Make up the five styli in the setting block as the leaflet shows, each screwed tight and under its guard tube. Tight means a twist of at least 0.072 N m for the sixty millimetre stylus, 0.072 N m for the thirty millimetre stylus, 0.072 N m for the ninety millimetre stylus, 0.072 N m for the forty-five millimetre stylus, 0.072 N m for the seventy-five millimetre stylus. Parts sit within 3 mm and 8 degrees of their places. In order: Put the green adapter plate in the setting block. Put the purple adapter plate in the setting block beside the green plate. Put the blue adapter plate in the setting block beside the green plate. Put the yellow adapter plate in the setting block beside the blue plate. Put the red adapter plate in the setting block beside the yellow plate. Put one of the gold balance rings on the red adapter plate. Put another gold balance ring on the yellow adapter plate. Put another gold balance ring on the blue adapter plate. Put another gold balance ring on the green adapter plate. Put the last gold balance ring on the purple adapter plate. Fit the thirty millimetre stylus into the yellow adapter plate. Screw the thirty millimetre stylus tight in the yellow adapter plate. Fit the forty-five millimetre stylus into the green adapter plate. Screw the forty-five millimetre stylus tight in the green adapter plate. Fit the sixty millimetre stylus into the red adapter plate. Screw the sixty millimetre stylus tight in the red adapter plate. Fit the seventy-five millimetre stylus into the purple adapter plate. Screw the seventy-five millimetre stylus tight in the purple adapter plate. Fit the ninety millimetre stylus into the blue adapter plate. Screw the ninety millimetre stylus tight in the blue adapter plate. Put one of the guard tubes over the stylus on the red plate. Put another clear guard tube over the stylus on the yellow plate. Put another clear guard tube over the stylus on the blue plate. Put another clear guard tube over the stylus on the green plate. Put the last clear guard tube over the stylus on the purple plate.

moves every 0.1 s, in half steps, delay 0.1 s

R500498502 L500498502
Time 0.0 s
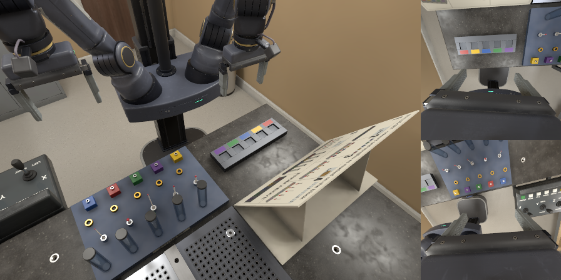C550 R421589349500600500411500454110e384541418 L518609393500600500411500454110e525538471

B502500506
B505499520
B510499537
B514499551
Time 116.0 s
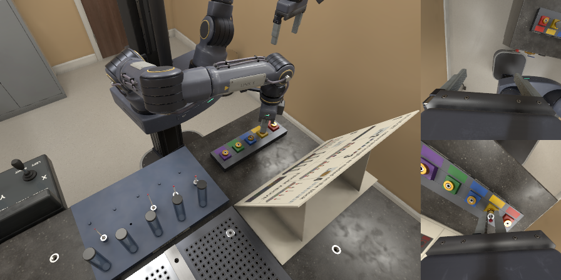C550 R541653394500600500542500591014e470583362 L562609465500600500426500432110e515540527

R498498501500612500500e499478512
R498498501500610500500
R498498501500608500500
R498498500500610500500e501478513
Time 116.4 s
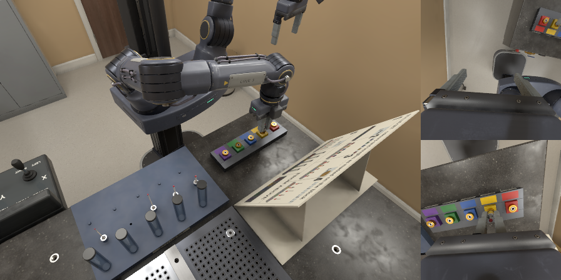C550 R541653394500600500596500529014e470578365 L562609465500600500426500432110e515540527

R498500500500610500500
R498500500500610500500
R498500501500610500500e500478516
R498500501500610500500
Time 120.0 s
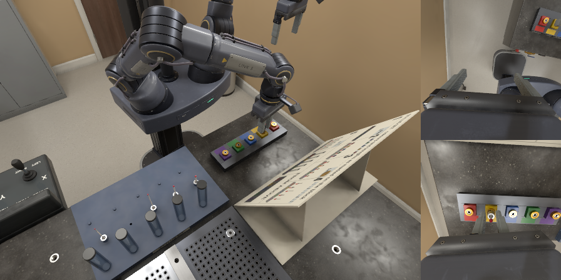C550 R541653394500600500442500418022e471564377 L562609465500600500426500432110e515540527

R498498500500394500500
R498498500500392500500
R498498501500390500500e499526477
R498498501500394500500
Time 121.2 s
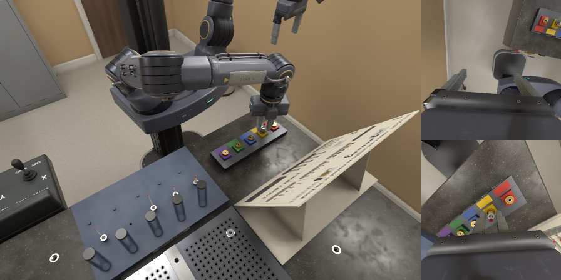C550 R541653394500600500597500525022e470580364 L562609465500600500426500432110e515539527

R498500501500392498500e499522487
R498498501500394500500
R498498500500392500500e503526488
R498498500500400500500
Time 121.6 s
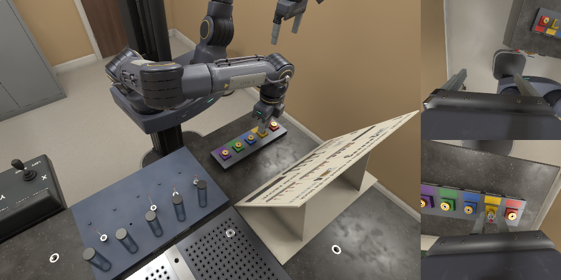C550 R541653394500600500548500588022e470584361 L562609465500600500426500432110e515539527

R498500501500438500500
R498498501500480500500
hold
R498498500500500500477
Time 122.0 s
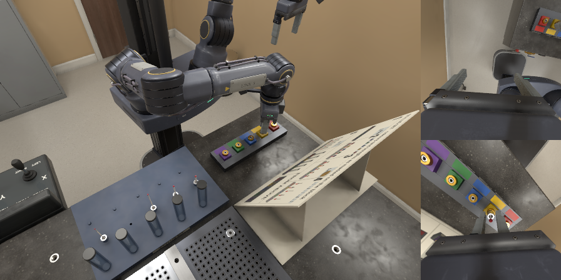C550 R541653394500600500512500599022e471586361 L562609465500600500426500432110e515539527

hold
hold
hold
hold
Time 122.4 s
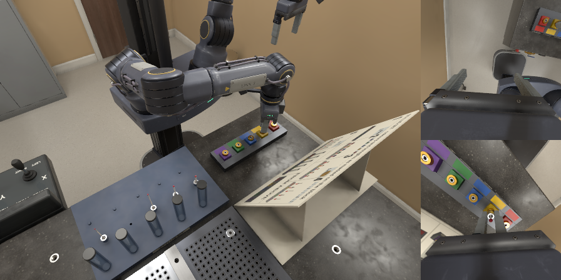C550 R541653394500600500512500599015e471586361 L562609465500600500426500432110e515539527

hold
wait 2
R498500501500546498500
R498500501500592498500e497486505
R498500501500606500500
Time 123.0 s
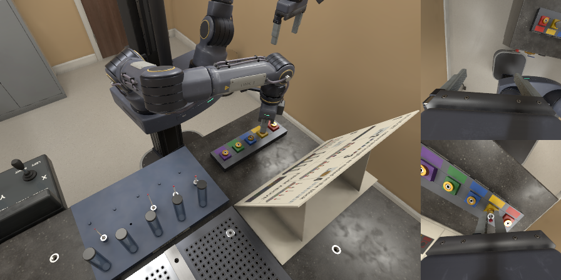C550 R541653394500600500544500590014e470584362 L562609465500600500426500432110e515540527

R498500501500610500500
R498500501500612500500e500480510
R498500500500608500500
R498500500500610500500
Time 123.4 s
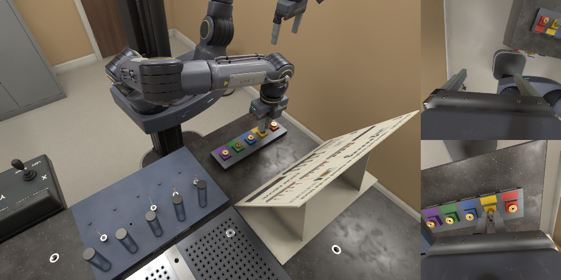C550 R541653394500600500596500529014e470579364 L562609465500600500426500432110e515540527

R498500500500612500500e501478515
R498500501500610500500
R498500501500608500500
R498500501500612500500e502478517
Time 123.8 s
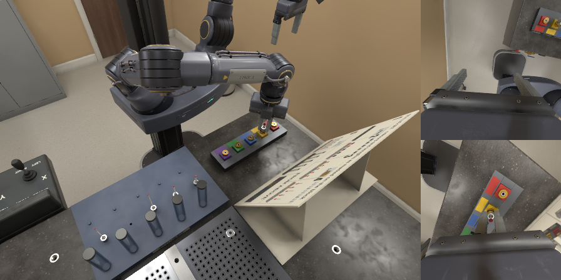C550 R541653394500600500586500448014e470573368 L562609465500600500426500432110e515540527

R498500501500610500500
R498500501500608500500
R498500501500610500500e503480519
R498500501500610500500
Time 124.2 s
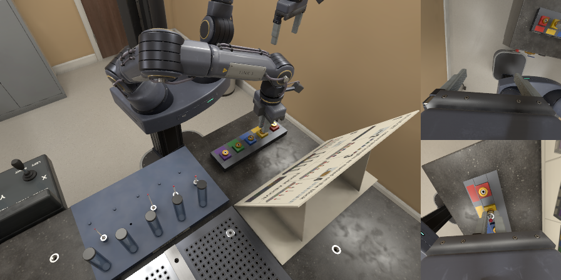C550 R541653394500600500519500402014e470568372 L562609465500600500426500432110e515540527

R498500501500610500500
R498500501500610500500
R498500501500610500500e503482521
R498500501500608500500
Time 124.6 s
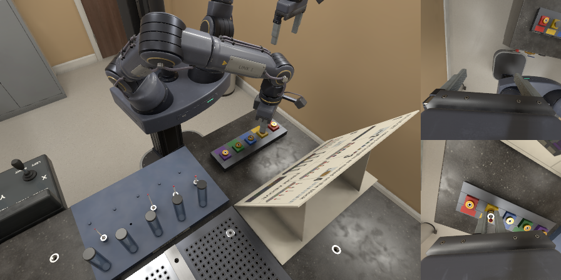C550 R541653394500600500440500420014e471564377 L562609465500600500426500432110e515540527

R498500501500610500500
R498500501500608500500
R498500501500610500500e504484524
R498500501500608500500
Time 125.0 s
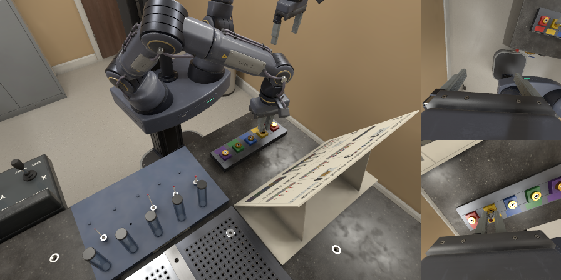C550 R541653394500600499401500489014e472559383 L562609465500600500426500432110e515539527

R498502501500610498500
R498502501500608498500
R498502501500610500500
R498502501500610500500e508490527
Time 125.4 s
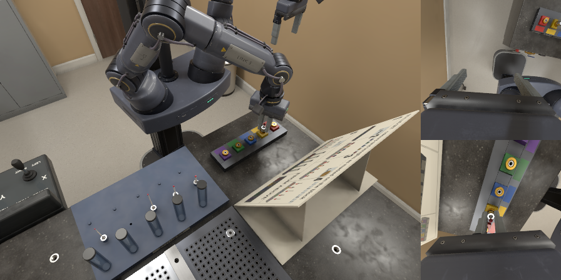C550 R541653394500600500426500567014e473555390 L562609465500600500426500432110e515539527

R498502501500600500510
R498502500500564500509
R498500500500524500500
R498500501
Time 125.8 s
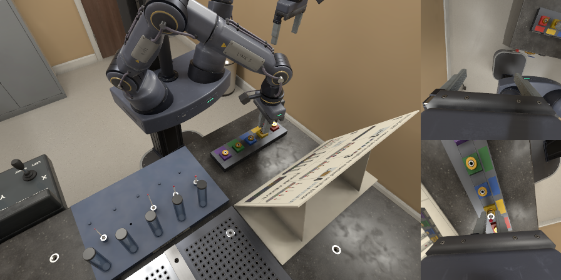C550 R541653394500600500466500594024e474554394 L562609465500600500426500432110e515539527

R498498501500492500500
R498498500500452500500
R498498500500412500500
R496498499500392500500
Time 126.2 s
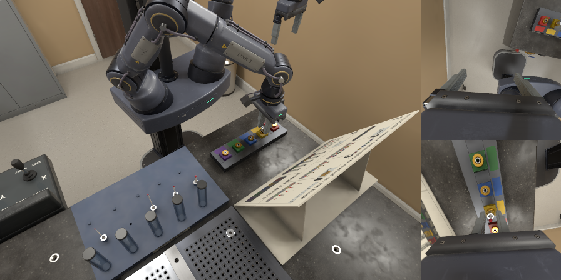C550 R541653394500600500436500577023e473555391 L562609465500600500426500432110e515539527

R496498499500390500500e493518463
R498500500500392500500
R498500500500390500500
R498498501500388500500
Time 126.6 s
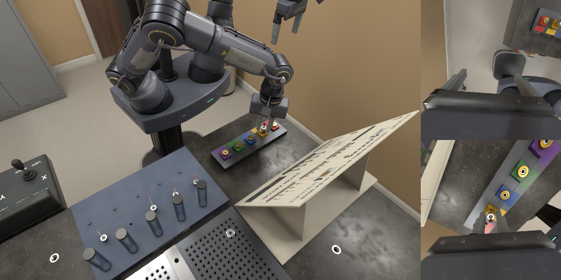C550 R541653394500600500400500504023e472559384 L562609465500600500426500432110e515540527

R498498501500392500500e496522468
R498500500500392500500
R496500499500390500500
R498498501500390500500
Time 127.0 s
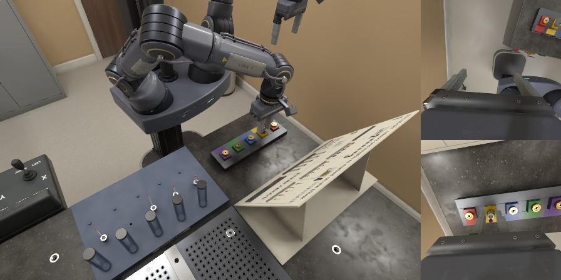C550 R541653394500600500429500429023e471563378 L562609465500600500426500432110e515540527

R498498501500390500500
R498498500500390500500e499528471
R498500500500390500500
R498500500500392500500
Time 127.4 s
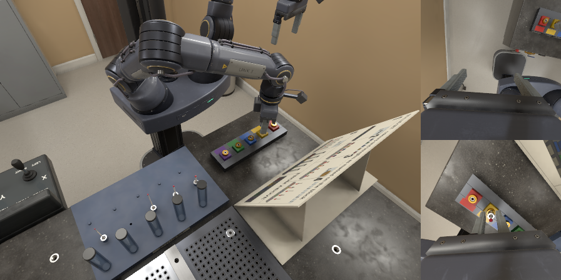C550 R541653394500600500504500400023e470568372 L562609465500600500426500432110e515540527

R498498501500390500500
R498498501500390500500e501528478
R498498500500390500500
R498500500500392500500
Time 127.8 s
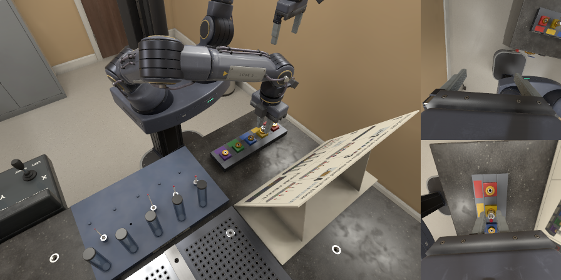C550 R541653394500600500577500436023e470573368 L562609465500600500426500432110e515539527

R498500501500392500500
R498498501500390500500e502528484
R498498500500390500500
R498500500500390500500
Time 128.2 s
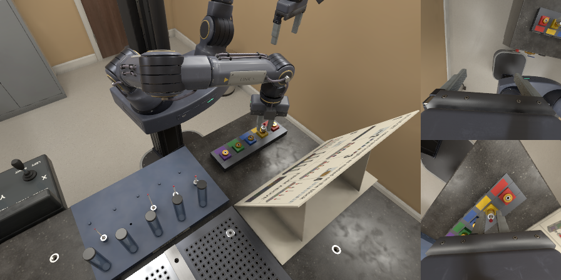C550 R541653394500600500599500514023e470579365 L562609465500600500426500432110e515540527

R498500501500392498500e501524486
R498498501500392498500
R498498501500390500500e503526488
R498498500498390500500
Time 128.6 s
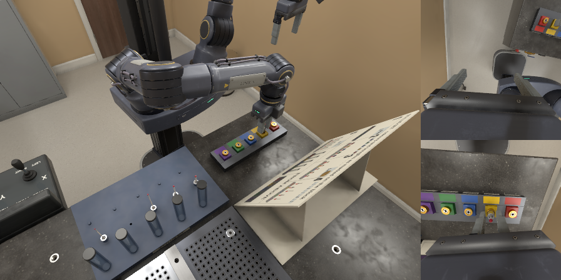C550 R541653394500600500557500582023e470584362 L562609465500600500426500432110e515540527

R498500500500398500500
R498498501500438500500
hold
hold
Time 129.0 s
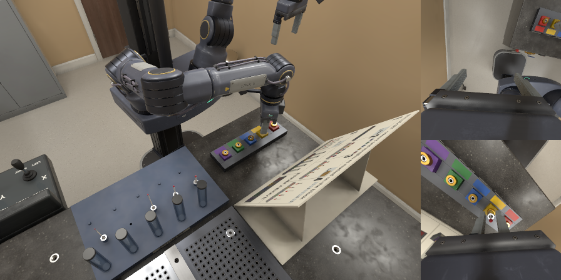C550 R541653394500600500511500599023e470586361 L562609465500600500426500432110e515540527

R498500500500500500477
hold
hold
R498498501
Re501508496
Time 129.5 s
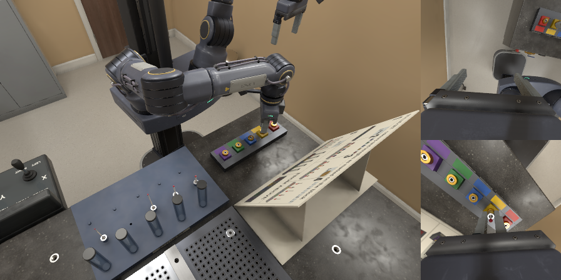C550 R541653394500600500511500599015e470586361 L562609465500600500426500432110e515540527

hold
hold
hold
R498498501500546500500
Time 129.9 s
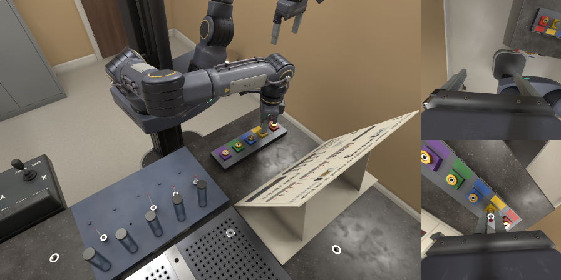C550 R541653394500600500511500599014e471587360 L562609465500600500426500432110e515539527

R498498501500592500500
R498498501500608500500e498482508
R498498501500608498500
R498498500500608500500
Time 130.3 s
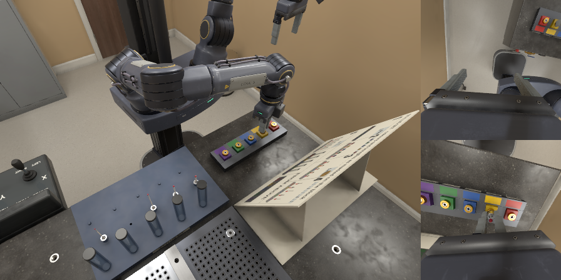C550 R541653394500600500576500565014e470582362 L562609465500600500426500432110e515539527

R498498500500610500500
R498498501500612500500e499480512
R498498501500610500500
R498500501500608500500
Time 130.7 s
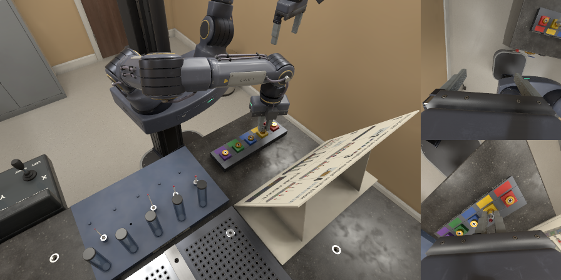C550 R541653394500600500599500488014e470577365 L562609465500600500426500432110e515540527

R498498501500610500500e500476516
R498500500500610500500
R498500500500612500500
R498500500500610500500e502480517
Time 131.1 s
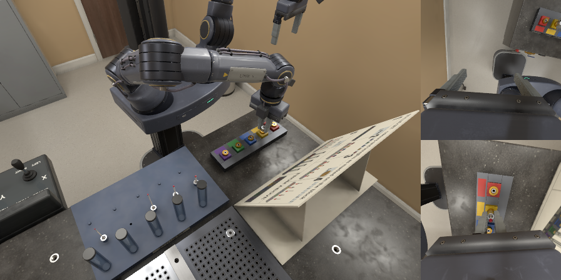C550 R541653394500600500558500419014e470571370 L562609465500600500426500432110e515540527

R498500501500610500500
R498500501500610500500
R498500501500608500500e503478521
R498500501500610500500
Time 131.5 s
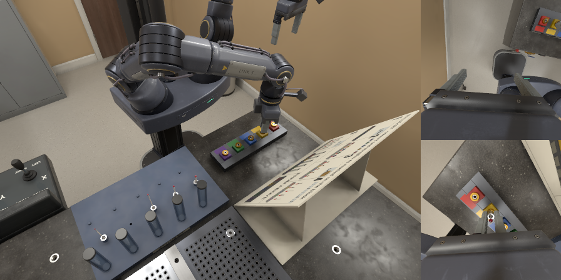C550 R541653394500600500480500402014e470566374 L562609465500600500426500432110e515540527

R498500500500612500500
R498500501500610500500e504482524
R498500501500608500500
R498500501500608500500
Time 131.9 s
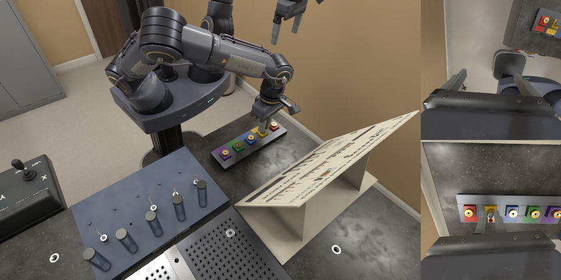C550 R541653394500600500414500450014e471562380 L562609465500600500426500432110e515540527

R498500501500610500500e506484526
R498500500500610500500
R498500500500608500500
R498500501500608500500
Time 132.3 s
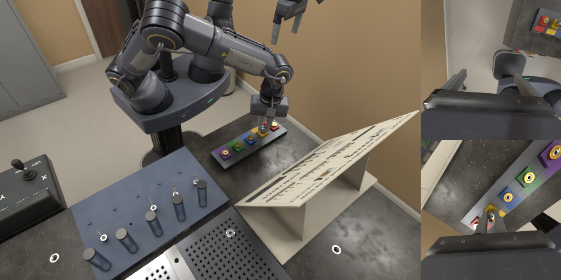C550 R541653394500600500405500530014e472558386 L562609465500600500426500432110e515540527

R498500501500608500500e505486528
R498500501500608500500
R498500501500602500510
R498500501500562500509
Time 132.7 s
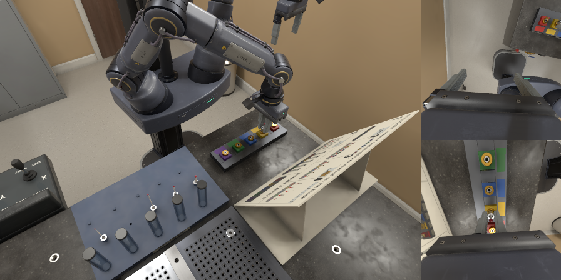C550 R541653394500600500456500590014e473554393 L562609465500600500426500432110e515540527

R498500500500520500500
hold
R498498500500492500500
R496498501500454500500
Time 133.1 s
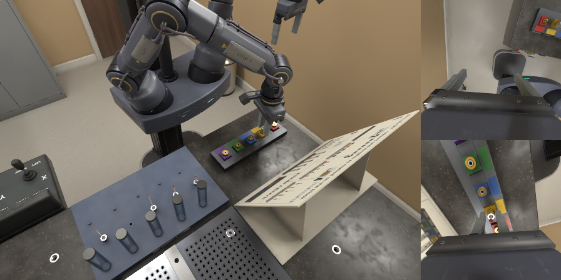C550 R541653394500600500463500593023e474554394 L562609465500600500426500432110e515540527

R496498501500412500500e494512468
R498498500500394500500
R498498500500392500500
R498498500500392500500
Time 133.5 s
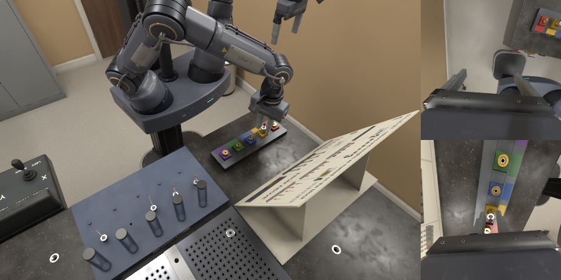C550 R541653394500600500410500544023e472557387 L562609465500600500426500432110e515539527

R498500500500392500500e494520466
R498500500500390500500
R498500501500390500500
R498498501500390500500
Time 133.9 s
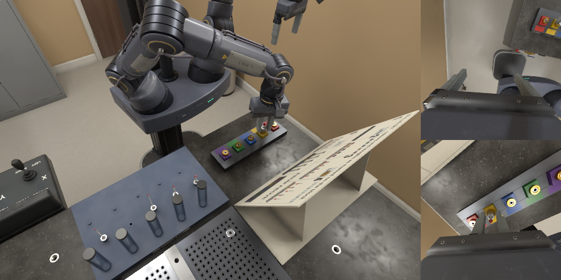C550 R541653394500600500407500462023e471561381 L562609465500600500426500432110e515539527

R496498501500392500500e495524470
R498498501502390500500
R498498500500390500500
R498498500500392500500
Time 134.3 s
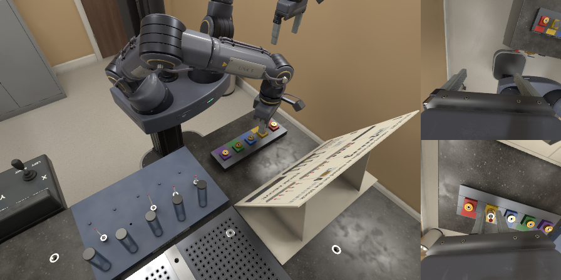C550 R541653394500600500465500406023e470566375 L562609465500600500426500432110e515540527

R498500501500392500500e500526475
R498500500500392500500
R498498500500390500500
R498498501500392500500e501526480
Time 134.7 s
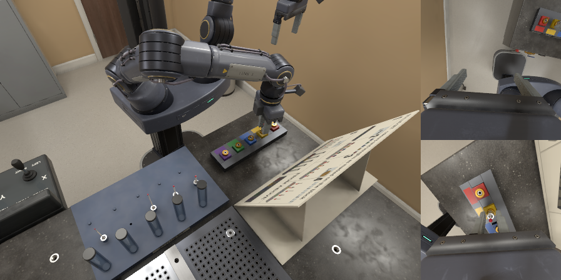C550 R541653394500600500545500411023e470571370 L562609465500600500426500432110e515540527

R498498501500392500500
R498500501500390500500
R498500500500390500500e500526482
R498500500500390500500
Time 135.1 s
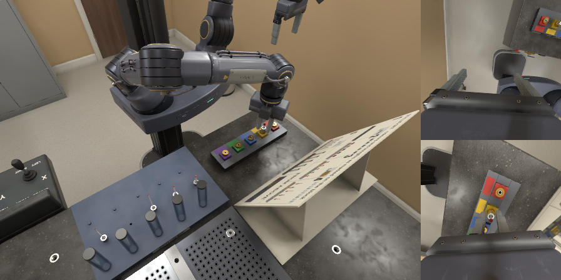C550 R541653394500600500596500473023e470576366 L562609465500600500426500432110e515539527

R498498500500390498500
R498498501500388498500e499526485
R498498501498400500500
R498500500498440500500
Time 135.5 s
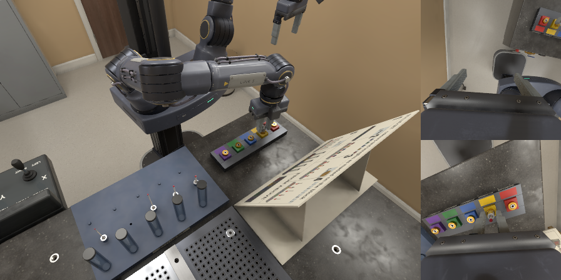C550 R541653394500600500586500551023e470581363 L562609465500600500426500432110e515540527

R498498501500476500500
hold
R498498500500500500477
R498500500
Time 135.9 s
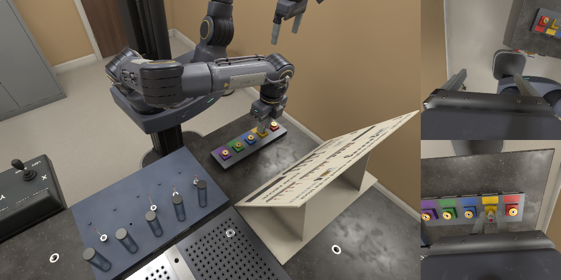C550 R541653394500600500580500560023e470582363 L562609465500600500426500432110e515540527

hold
hold
hold
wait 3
R498498501500544500500e500496502
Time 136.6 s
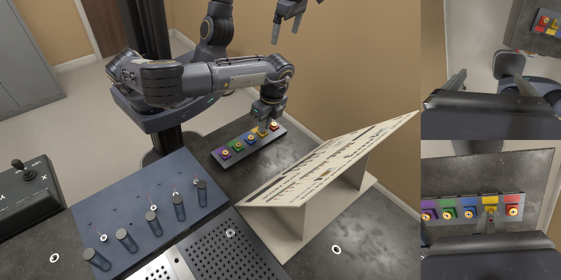C550 R541653394500600500580500560014e470582363 L562609465500600500426500432110e515540527

R498498501500588500500
R498498501500604500500
R498498501500602500500e499480512
R498500500500606500500
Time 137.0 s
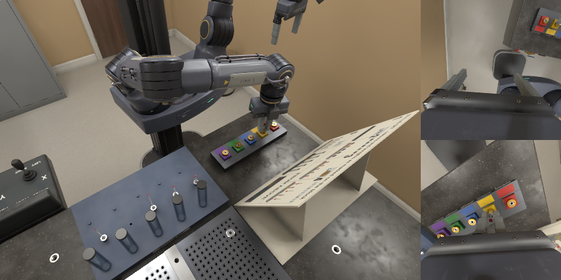C550 R541653394500600500600500502014e470578365 L562609465500600500426500432110e515540527

R498500501500604500500
R498500501500606500500e501478515
R498500501500602500500
R498500500500602500500
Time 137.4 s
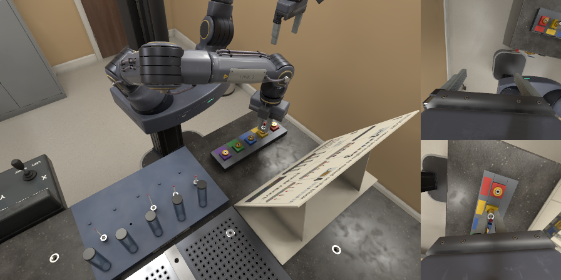C550 R541653394500600500571500430014e470572369 L562609465500600500426500432110e515539527

R498500500500604500500e500480516
R498500500500604500500
R498500500500602500500
R498500501498604500500e503480521
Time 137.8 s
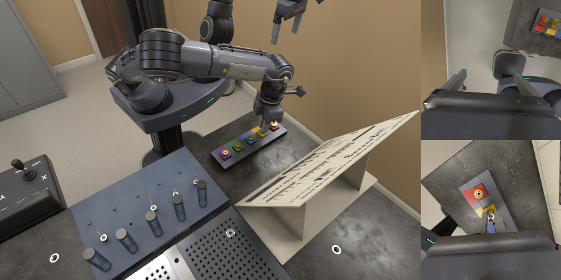C550 R541653394500600500501500400014e470567373 L562609465500600500426500432110e515539527

R498500501498604500500
R498500500500604500500
R498500500500604500500
R498500500500606500500e503482521
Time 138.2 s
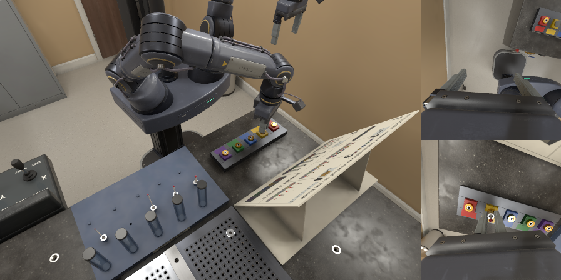C550 R541653394500600500430500429014e471563378 L562609465500600500426500432110e515540527

R498500501500604500500
R498500501500604500500
R498500501500604500500
R498500500500604500500e504486524
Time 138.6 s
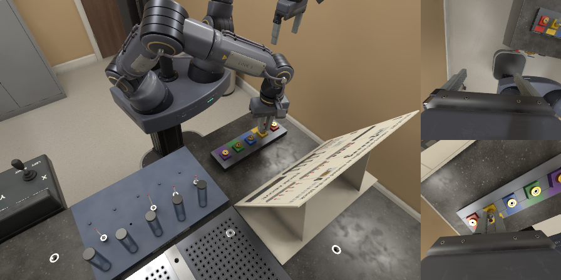C550 R541653394500600500400500499014e472559384 L562609465500600500426500432110e515539527

R498500500500606500500
R498500500500604500500
R498500501498600500500
R498500501498578500500e503492521
